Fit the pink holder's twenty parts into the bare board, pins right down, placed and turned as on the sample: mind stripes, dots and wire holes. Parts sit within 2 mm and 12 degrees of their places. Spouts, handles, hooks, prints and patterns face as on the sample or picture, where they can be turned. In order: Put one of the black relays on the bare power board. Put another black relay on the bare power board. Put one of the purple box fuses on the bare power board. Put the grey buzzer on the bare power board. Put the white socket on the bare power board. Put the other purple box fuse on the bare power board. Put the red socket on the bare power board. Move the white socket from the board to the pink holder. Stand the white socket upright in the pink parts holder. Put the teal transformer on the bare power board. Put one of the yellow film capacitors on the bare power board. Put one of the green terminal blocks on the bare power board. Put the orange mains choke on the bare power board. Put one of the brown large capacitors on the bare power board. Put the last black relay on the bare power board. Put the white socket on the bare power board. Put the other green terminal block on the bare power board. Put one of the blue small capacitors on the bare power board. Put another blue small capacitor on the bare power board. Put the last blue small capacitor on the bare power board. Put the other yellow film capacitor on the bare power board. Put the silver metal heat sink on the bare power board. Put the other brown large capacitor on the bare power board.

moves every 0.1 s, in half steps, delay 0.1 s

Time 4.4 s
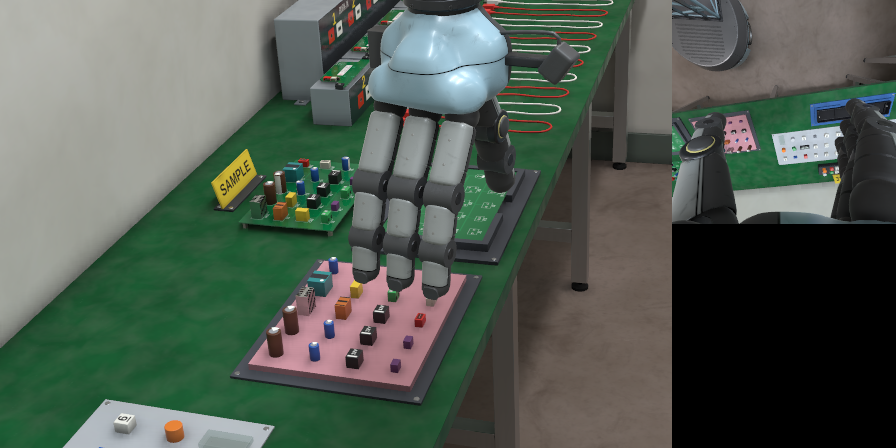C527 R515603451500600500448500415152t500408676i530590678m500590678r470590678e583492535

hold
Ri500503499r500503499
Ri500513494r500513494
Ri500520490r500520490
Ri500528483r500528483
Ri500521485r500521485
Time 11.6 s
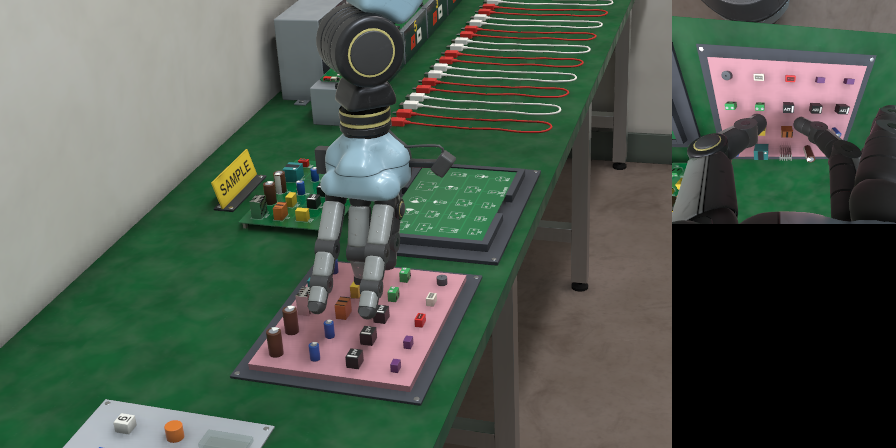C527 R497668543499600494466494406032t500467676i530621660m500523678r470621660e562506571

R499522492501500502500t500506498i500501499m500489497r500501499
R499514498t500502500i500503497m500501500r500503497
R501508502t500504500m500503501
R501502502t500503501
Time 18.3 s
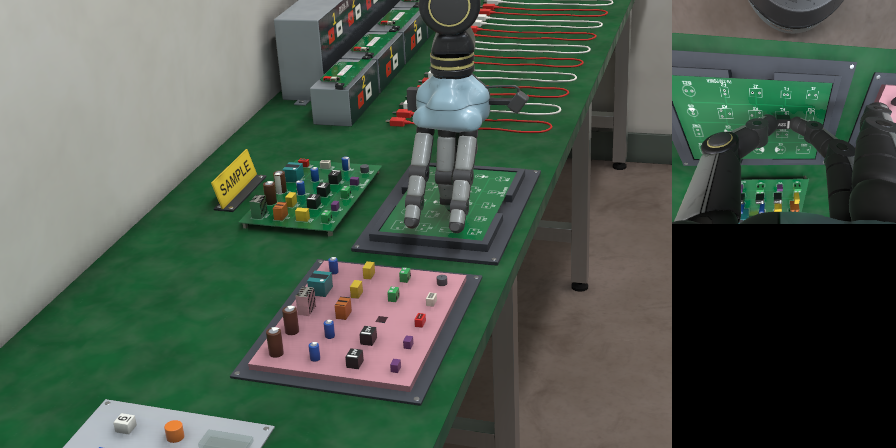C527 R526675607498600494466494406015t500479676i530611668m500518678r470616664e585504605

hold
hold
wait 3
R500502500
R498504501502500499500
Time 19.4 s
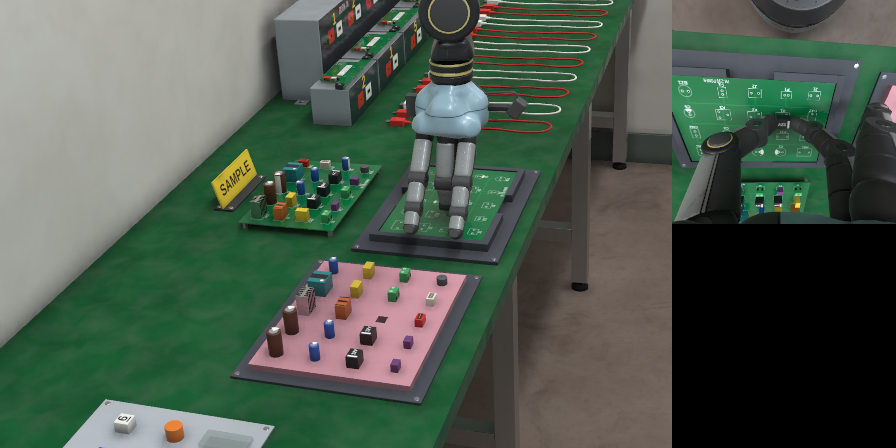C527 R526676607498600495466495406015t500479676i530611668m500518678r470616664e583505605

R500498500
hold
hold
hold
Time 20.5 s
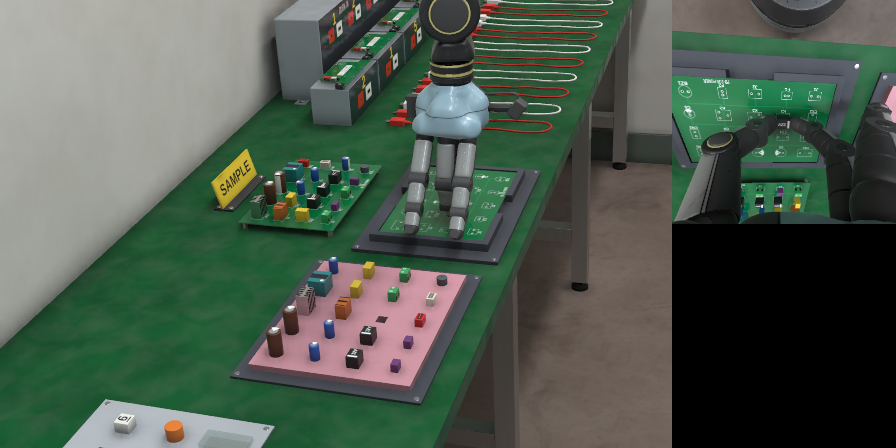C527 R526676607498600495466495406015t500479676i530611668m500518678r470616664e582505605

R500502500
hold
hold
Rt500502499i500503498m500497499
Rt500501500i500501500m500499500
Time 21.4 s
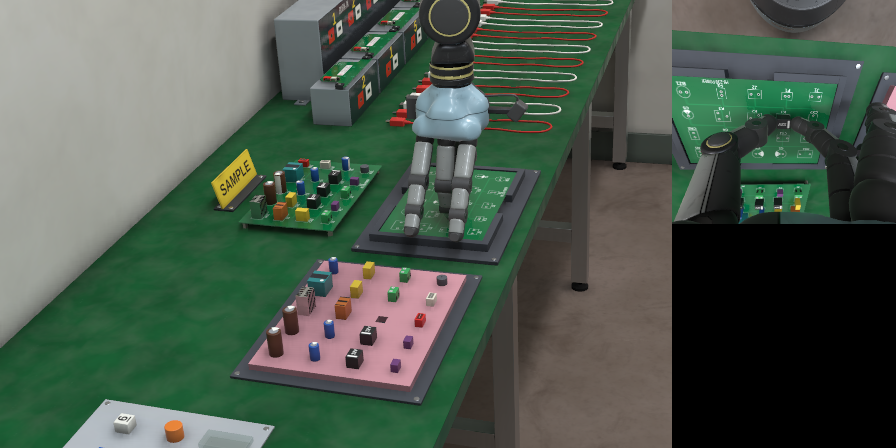C527 R526677607498600495466495406018t500478676i530612668m500519679r470616664e582505605

Rt500496500m500504500
Rt500497500i500502499r500501499
Ri500507494r500505496
Ri500509493r500506495
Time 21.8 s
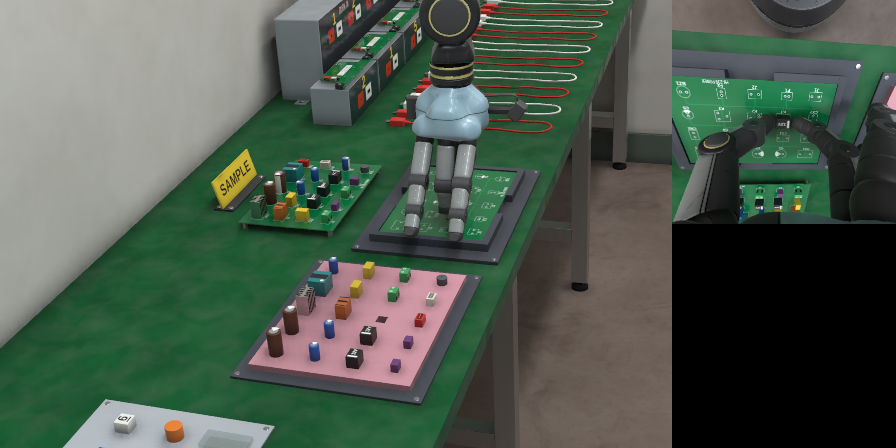C527 R526677607498600495466495406025t500475676i530614666m500523679r470616664e582505605

Rt500500499i500509492r500505496
Ri500507494r500505495
R500494500
R499484498r500504496
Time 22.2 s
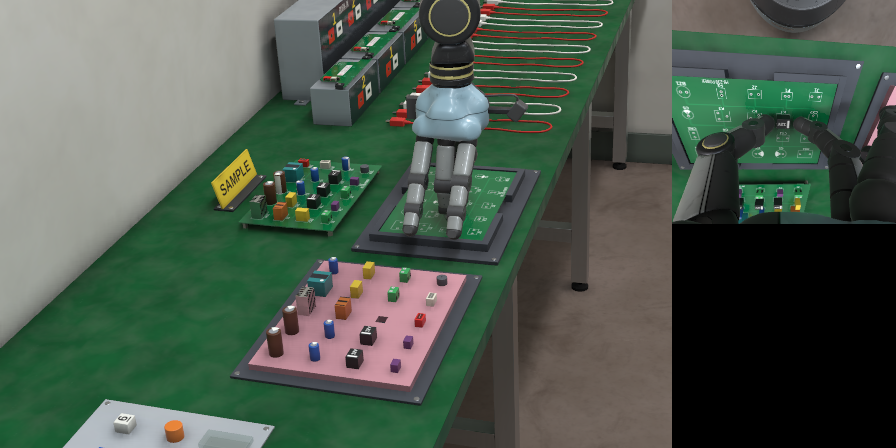C527 R526677607498600495466495406025t500475676i530623659m500523679r470621660e582505605

R497472490
R492464475i500501499r500505496
R481462454r500505496
R468470428
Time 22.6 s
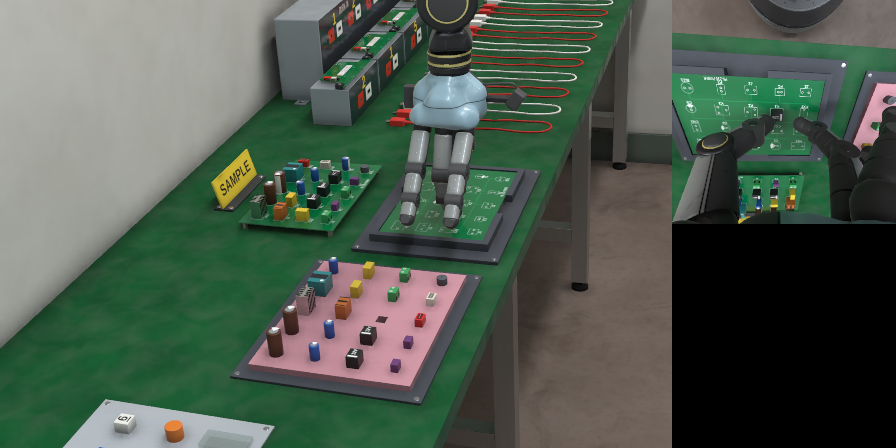C527 R524670602498600496466495406025t500475675i530624657m500523679r470623658e585501600

R459480408r500501499
R453490395r500501499
R452496392
R452500392r500502498
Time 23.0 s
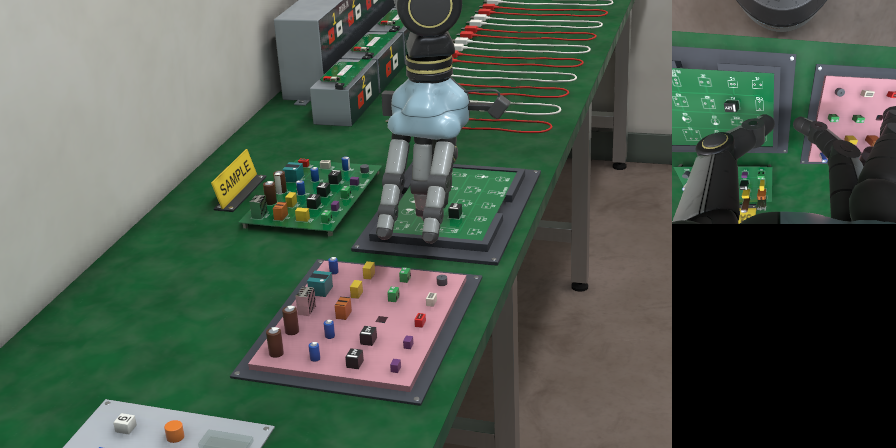C527 R515667581498600496466495406025t500475675i530625657m500523679r470623659e579500589

R454500393
R454500393498502501500
R454500391
R452500392r500503497
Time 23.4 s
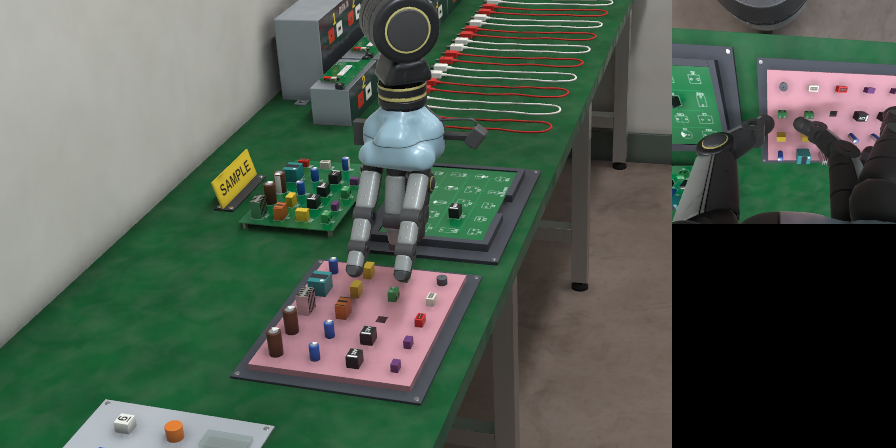C527 R507667561498600495465495407025t500475675i530625657m500523679r470623659e572501581

R452500394
R454502397
R459506406
R467516425
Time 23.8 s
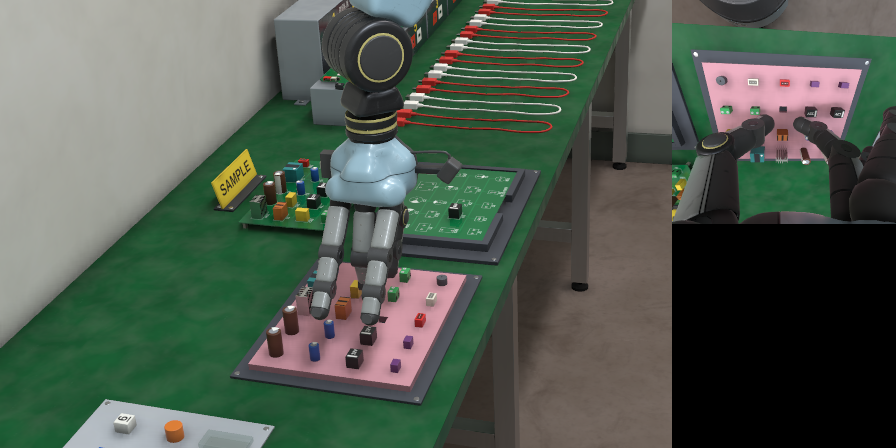C527 R496667537499600495465495407025t500475675i530625657m500523679r470623659e562505567

R477522449
R487524475
R497520490
R499514498
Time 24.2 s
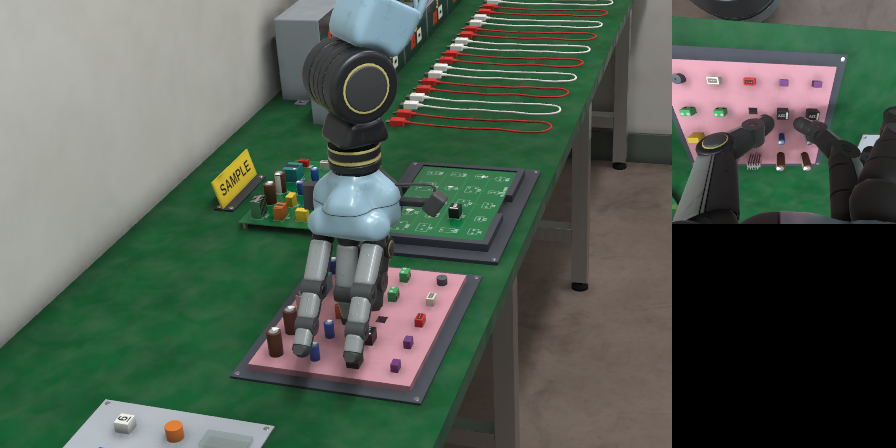C527 R493672530499600495465495406025t500475675i530625657m500523679r470622659e556509563

R500508500
hold
hold
hold
hold
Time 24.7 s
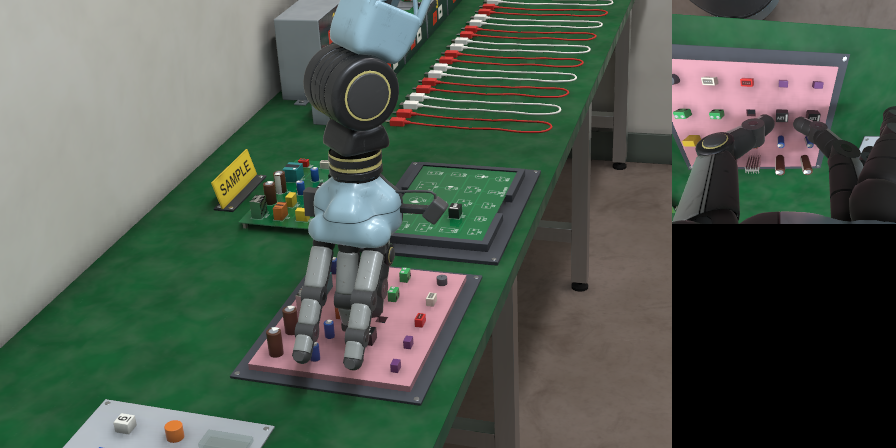C527 R493673529498600495465495406025t500475675i530625657m500523679r470622659e555510562

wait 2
R502504499
R503510501
R501514502
R500516500
R500516500
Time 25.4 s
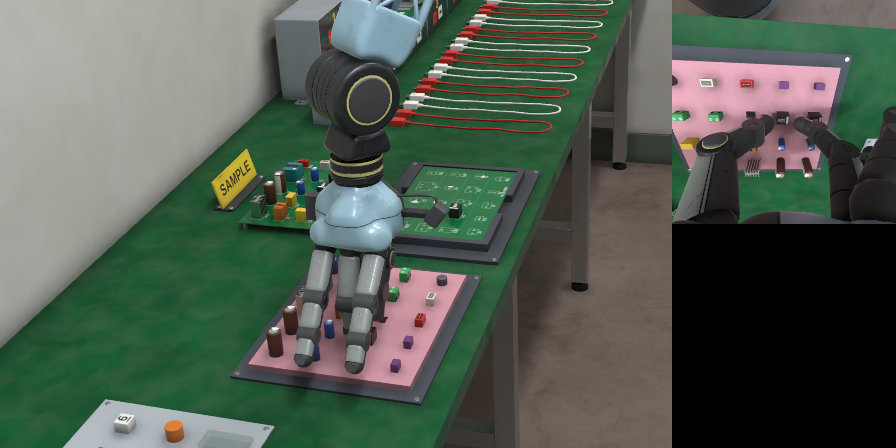C527 R493675530498600495465495407025t500475675i530625657m500523679r470622659e554511562

R500512500
hold
R500502500
hold
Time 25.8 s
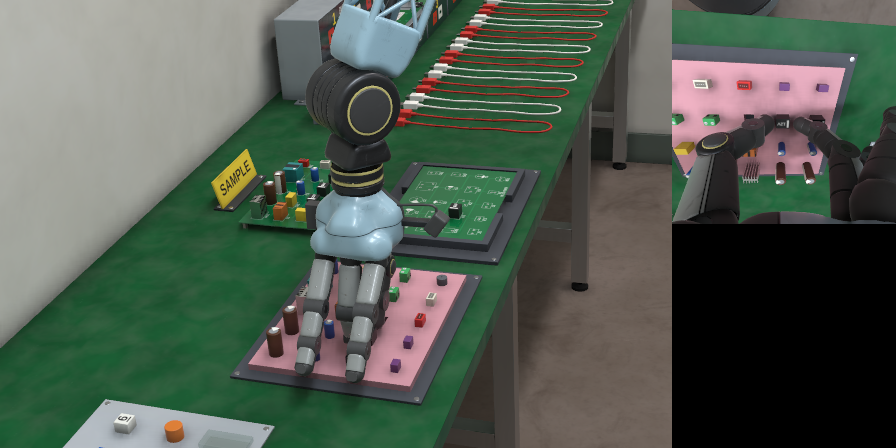C527 R493678530498600495465495407025t500475675i530625657m500523679r470622659e553512562

hold
hold
Rt500501500m500497499r500502498
Rt500504500m500494499
hold
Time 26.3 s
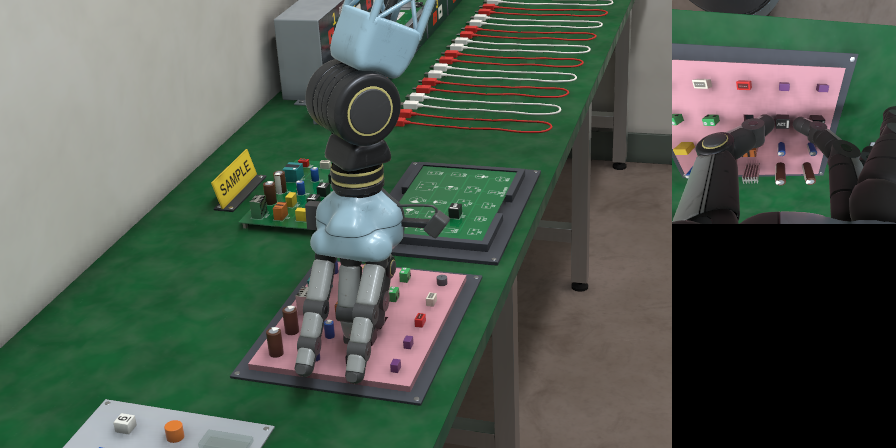C527 R493678530498600495465495407023t500475675i530625657m500522678r470622659e553512562

Rt500504500m500495500
Rt500504500m500496500
Rt500501500i500499501m500498499
Rt500501499i500494505m500496498r500499500
Rt500503499i500493506m500495498r500498502
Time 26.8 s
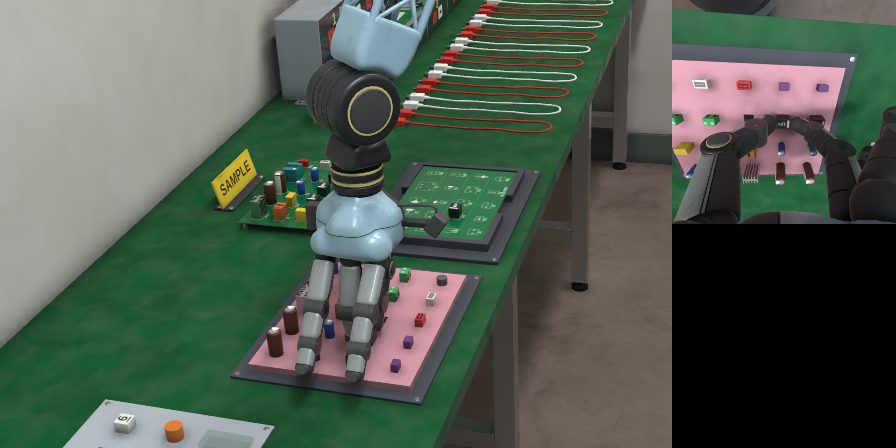C527 R493678530498600495465495407016t500478676i530625657m500518678r470621660e553512562

Ri500492506r500498502
Ri500492506
Ri500493505r500499500
hold
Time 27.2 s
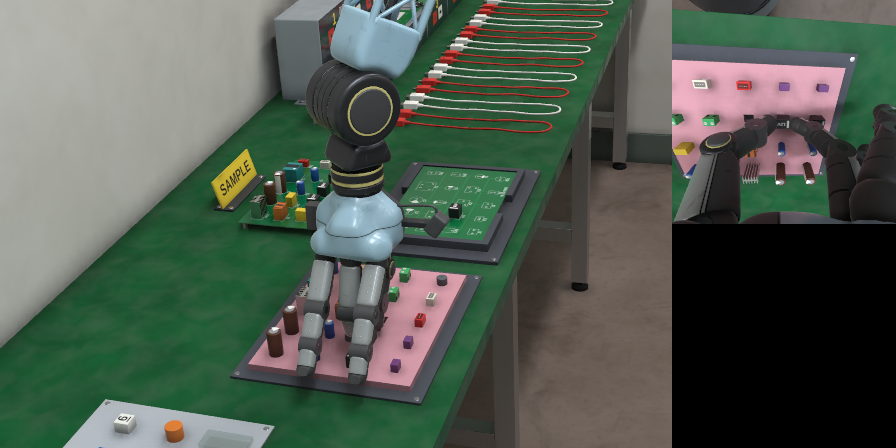C527 R493678530498600495465495407015t500478676i530615665m500517678r470618663e553512562

R500496500r500498501
R500490500r500494504
R500476500
R503464501500502500500
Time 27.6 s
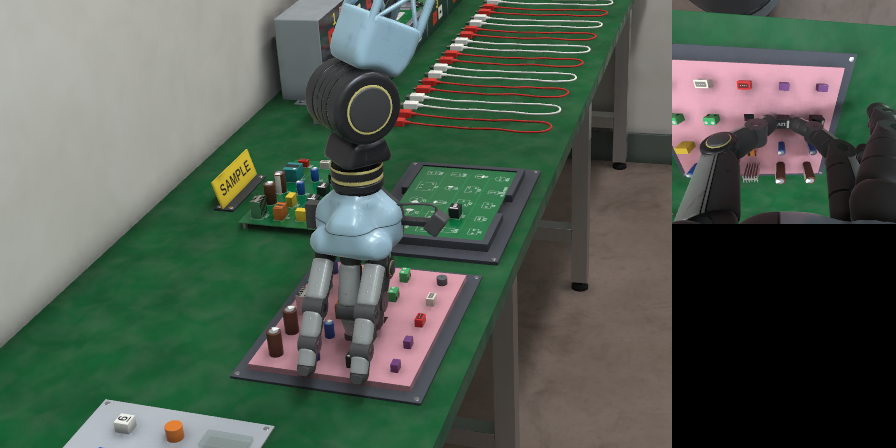C527 R493677530498600495465495407015t500478676i530612667m500517678r470615665e553512562

R504456507500508500500
R508458516500514500500
R514466535500530500500
R524476553500548500500
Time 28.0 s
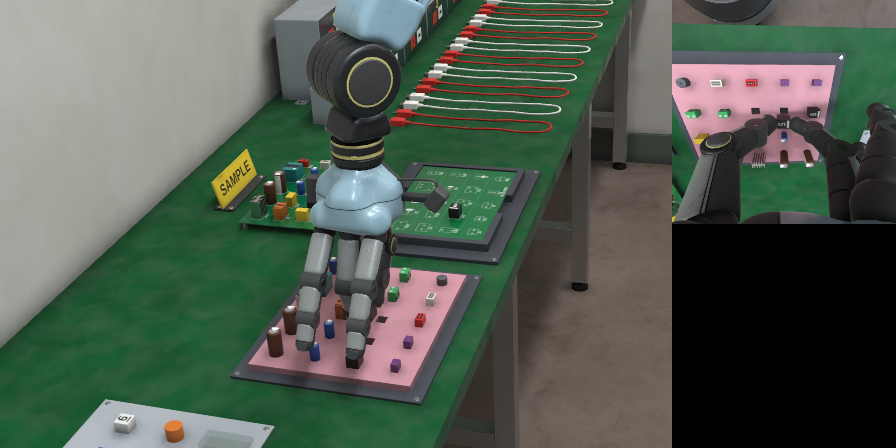C527 R494668532497600495458495409015t500478676i530611667m500517678r470611668e561505563

R531488570498564501500
R536496579500574500500
R536500583500576500500
R535498581500576500500
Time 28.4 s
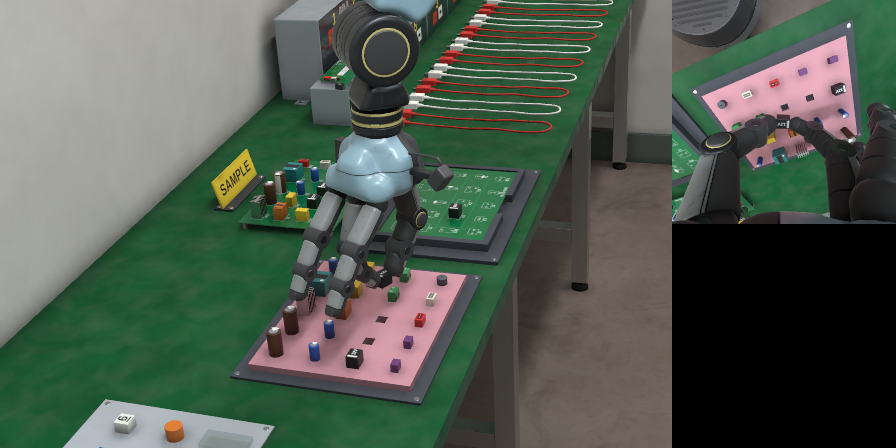C527 R501666547495600496421494439015t500478676i530611667m500517678r470610668e568500563

R536500585500578500500
R536500585500578500500
R536500583502576499500
R538500582502576499500
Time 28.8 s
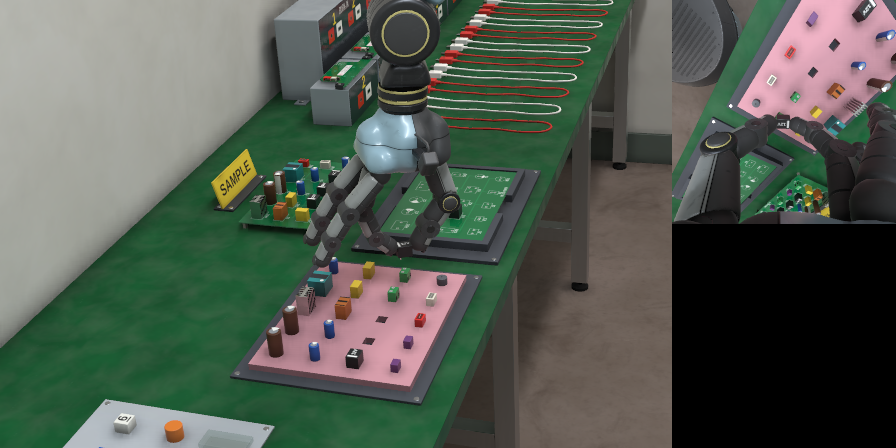C527 R507666562494600498401494484015t500478676i530611667m500517678r470610668e572498564

R535498581502576499500
R536498583500576500500
R536500583500576500500
R536500585502576499500
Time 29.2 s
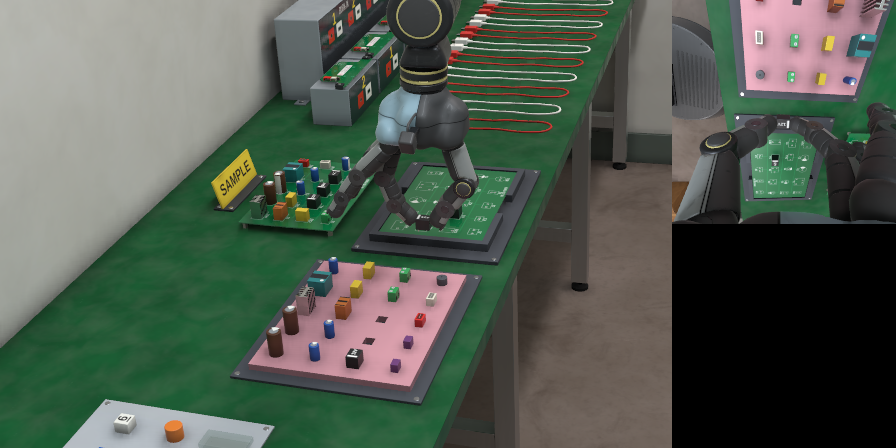C527 R515666582494600502411494546015t500478676i530611667m500517678r470610668e575496565

R536500583502576499500
R535500581502576499500
R536500583502576499500
R536500583502576499500
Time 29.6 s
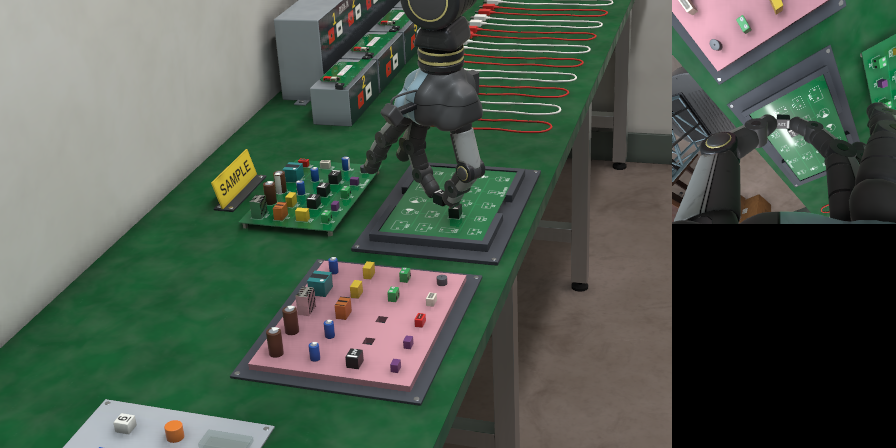C527 R523666600497600505450494586015t500478676i530611667m500517678r470610668e575496566

R536500583502576499500
R536502583500576500500
R532506578500572500500
R529514570502564499500
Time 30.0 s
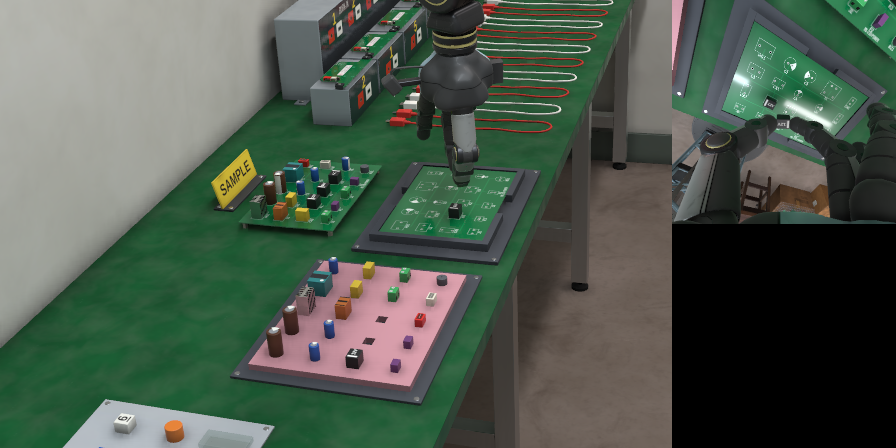C527 R530666617500600505503495600015t500478676i530611667m500517678r470610668e572499569

R522524554502548499500
R514530535502530499500
R508532518502514499500
R504530505502506499500
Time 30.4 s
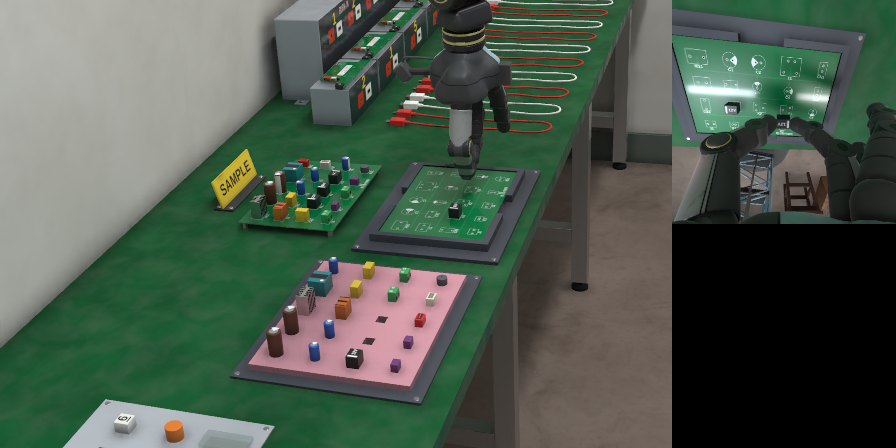C527 R534671627502600506534494594015t500479676i530611667m500517678r470610668e566504573

R500520500
R499510498
R499504498
hold
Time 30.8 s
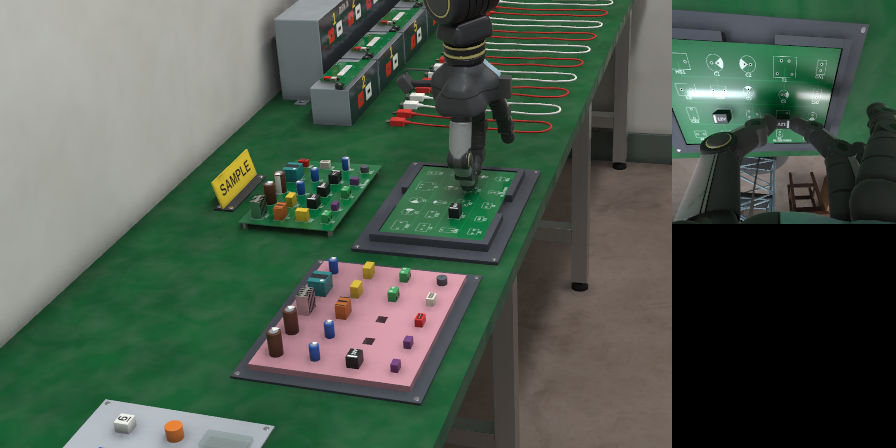C527 R534675627502600506535493593015t500478676i530611667m500517678r470610668e564505574

hold
hold
hold
R501500502
R501502502498498501500
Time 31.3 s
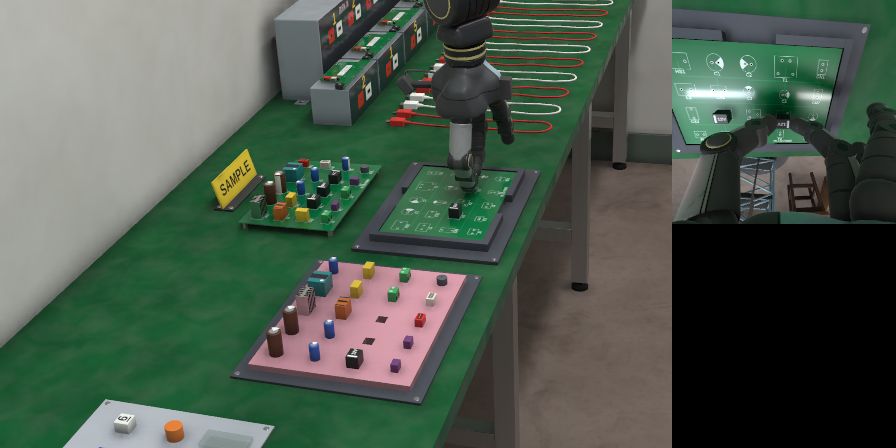C527 R534675628502600506535493593015t500478676i530611667m500517678r470610668e564505574

R501504502
R499504504498498501500
R499504503
R501504502498500501500
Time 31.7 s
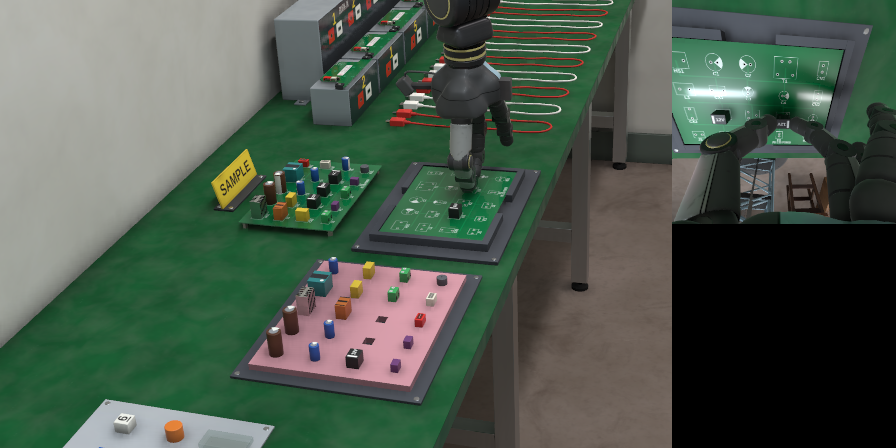C527 R534676628502600505534495594015t500478676i530611667m500517678r470610668e564506576

R502506499
R500506500
R500504500
hold
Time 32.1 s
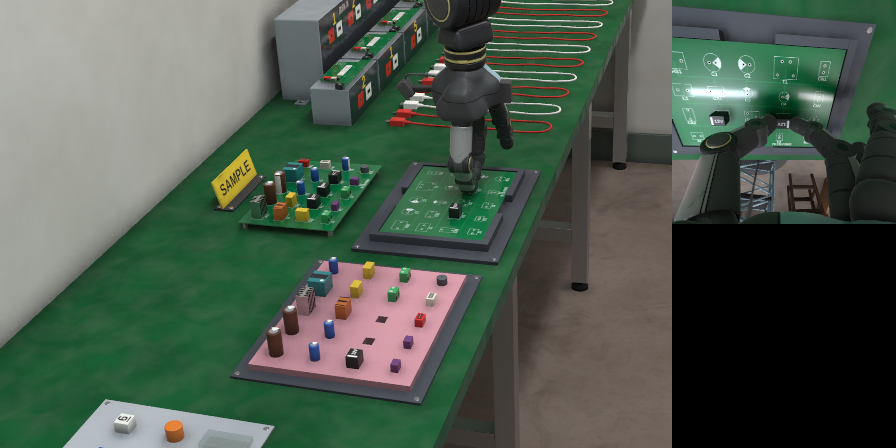C527 R534677628502600504534495594015t500479676i530611667m500517678r470610668e563506577

hold
hold
Rt500502500m500498500
Rt500499500m500499500
Rm500501500
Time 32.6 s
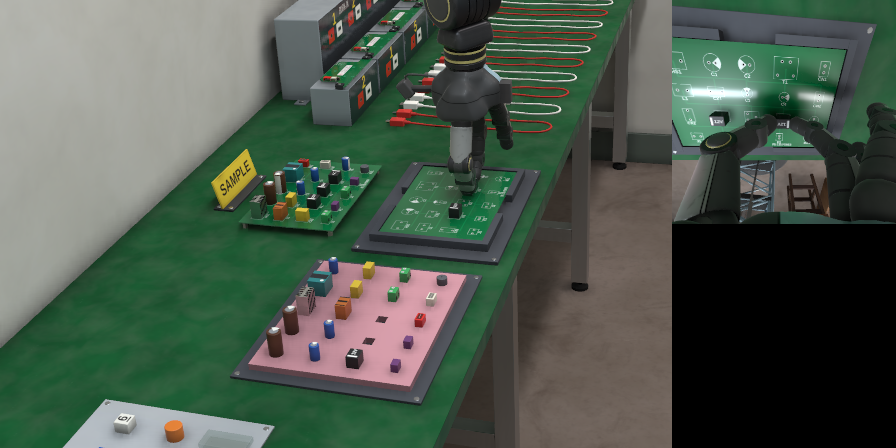C527 R534677628501600504534495594016t500478676i530611667m500518678r470610668e563506577

Rt500499500
Rt500499500m500501500
Rt500498500m500501500
Rm500502500
Ri500502498r500503498
Ri500508495m500502500r500508494
Ri500510493r500511492
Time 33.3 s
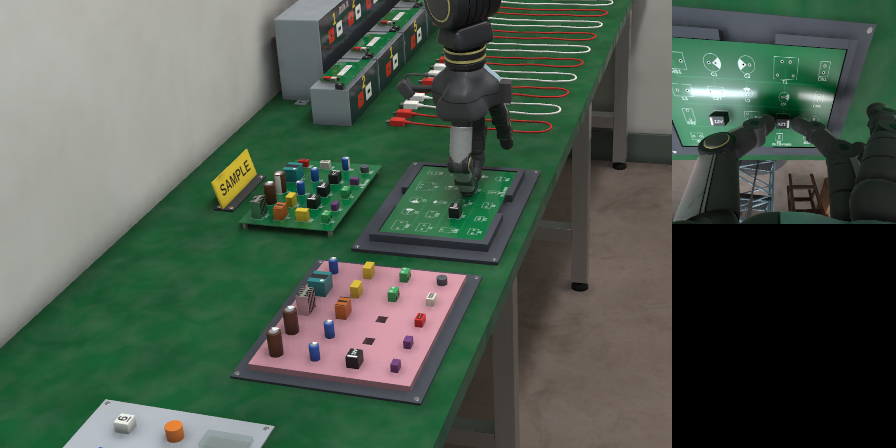C527 R534677628501600504534495594021t500476676i530612666m500520678r470612667e563506577

R500498500i500509493m500501500r500510493
R500492500m500501500r500507495
R500478500i500504496
R500464500i500504496
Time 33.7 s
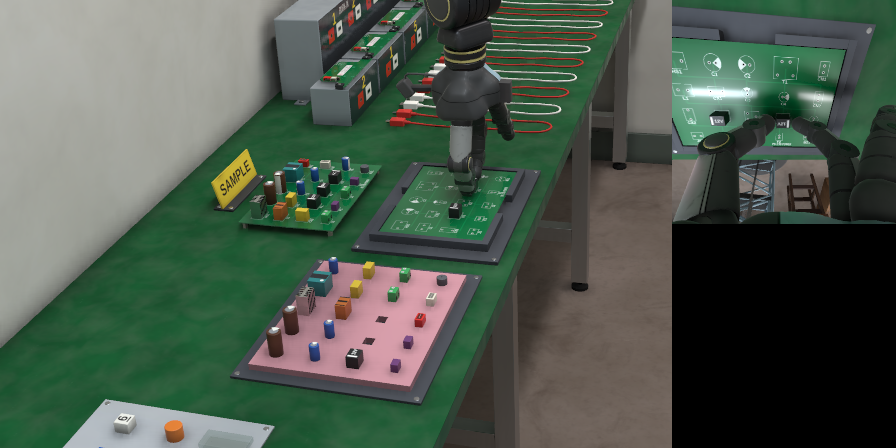C527 R534676628502600504534495594023t500476676i530621660m500522678r470623658e565505576

R499454498i500505496r500501499
R502450499r500501499
R502456499i500504497e523480474
R500472500i500501499e513488481
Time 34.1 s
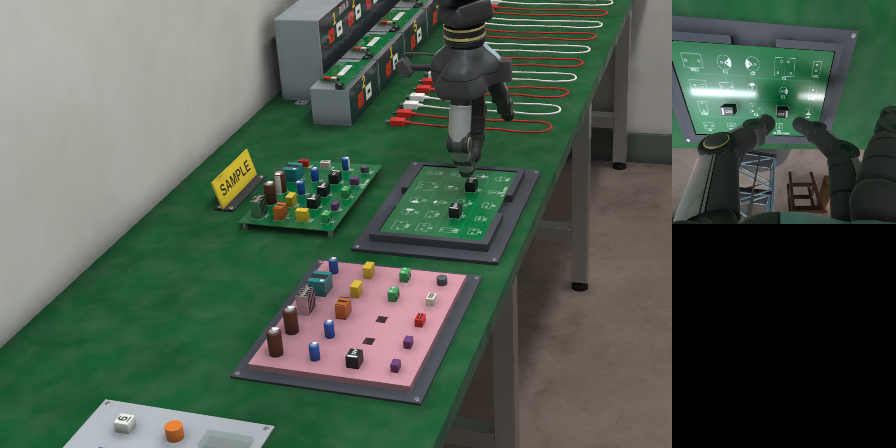C527 R534666628501600505534495594023t500476676i530625657m500522678r470624657e570500571

R498488501e505494490
Re501498497
R500498500
Ri500502498
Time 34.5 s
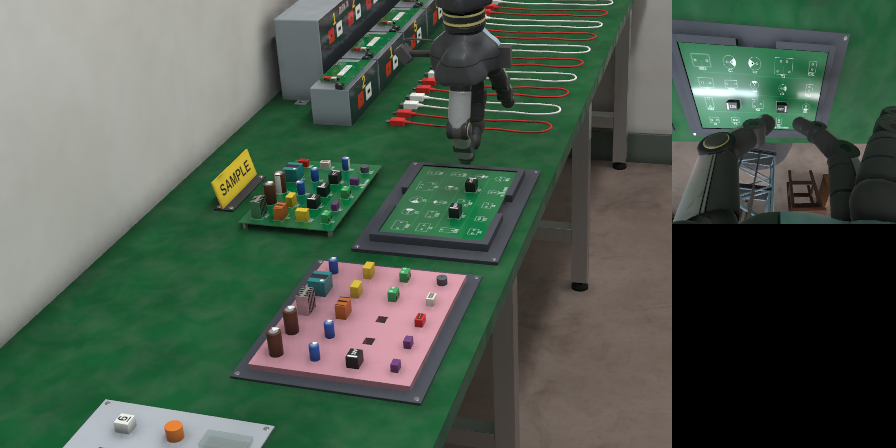C527 R534664628501600505534495594023t500476676i530623659m500522678r470625657e571500570

R500500500
Rt500497501m500504501
Rt500481506i500503497m500520505
Rt500461507m500544506
Rt500444501m500556500
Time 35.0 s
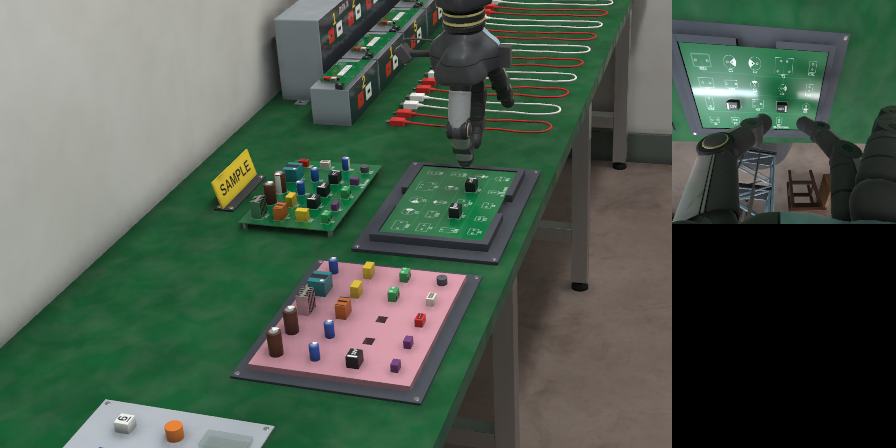C527 R534664628501600504534495594059t500460681i530622659m500542684r470625657e571500570

Rt500450496m500548495
Rm500528493
Rt500482495
Rt500490496m500504498
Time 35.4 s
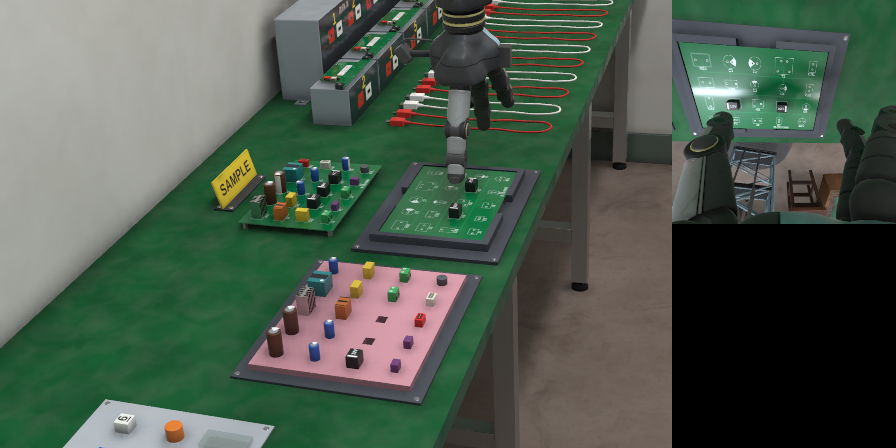C527 R534664628501600504534495594151t500414679i530622659m500588679r470625657e571500570

hold
R499500498500498500500t500501499i500502498m500497500
R498500494500496500500t500506499m500493500
R496500480500492500500t500510500m500490500
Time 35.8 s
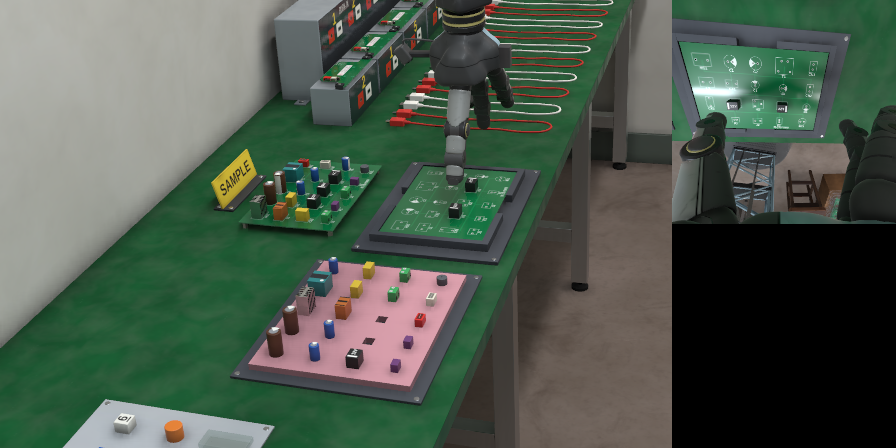C527 R534664628501600504533495594152t500411677i530622660m500586678r470625657e571499570

R489500461500484500500t500510499i500503497m500490499
R483500442500474500500t500510500m500490500
R478502425503466501500t500508500m500490500
R474502416503462501500t500507499m500490500
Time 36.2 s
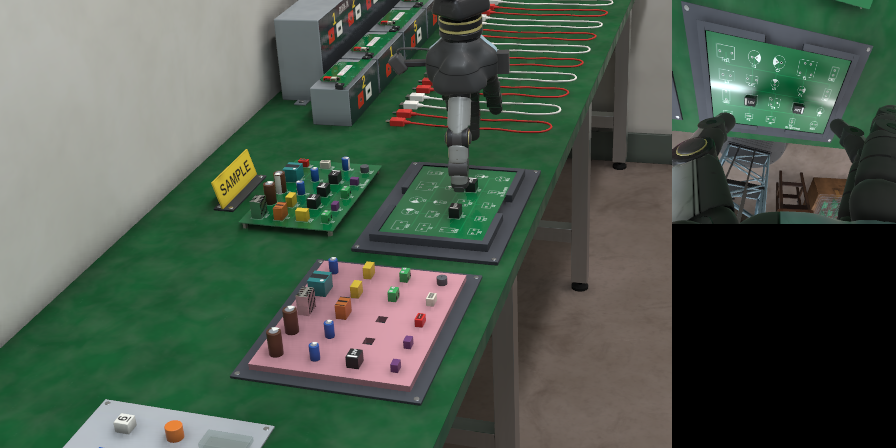C527 R531664617500600505516495599127t500423677i530621660m500573678r470625657e573498565

R476502413500462500500t500506499m500489500
R474502414500462500500t500506499m500489500
R474504414500460500500t500507500m500488500
R473502412500460500500t500508500m500488500
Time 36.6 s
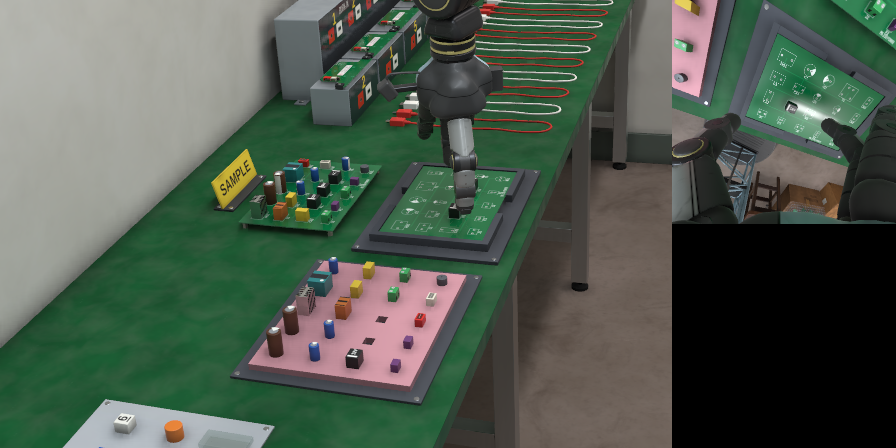C527 R526664601499600506491494599109t500429676i530621660m500561678r470625657e574496560

R476502413500462500500t500509500m500488500
R476502413500462500500t500509500m500489497
R476502413500460500500t500509500m500489492
R474502414500460500500t500509500m500489487
